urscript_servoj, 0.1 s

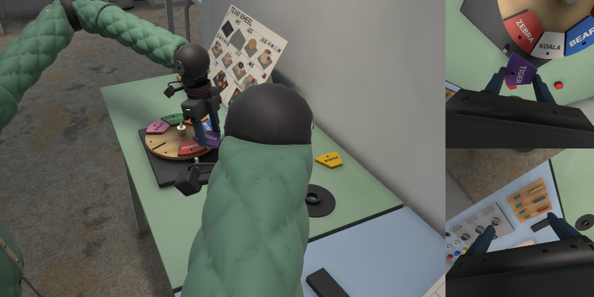R joints 119 59 -91 119 -65 103 -110, 598 -267 287, 0 0 -100, 11 99 0, 110. L joints 119 62 -112 123 100 -75 11, 657 268 113, 15 -14 -98, 74 68 1, 56. Torso joints 488. Base. Camera 474 -559 706, 21 77 -60, 97 -26 -1
servoj([2.0830, 1.0224, -1.5862, 2.0833, -1.1292, 1.7964, -1.9208]) # right
rq_move(0) # right
servoj([2.0841, 1.0824, -1.9537, 2.1541, 1.7488, -1.3019, 0.1983]) # left
rq_move(124) # left
set_torso([0.488])
set_base([0.000, 0.000, 0.0000])

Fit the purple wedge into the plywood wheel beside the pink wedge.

servoj([2.0823, 1.0220, -1.5869, 2.0832, -1.1303, 1.7963, -1.9209]) # right
servoj([2.0991, 1.2312, -1.9438, 2.2362, 1.8015, -1.3675, -0.1471]) # left
rq_move(147) # left
set_base([0.000, 0.000, -0.0006])
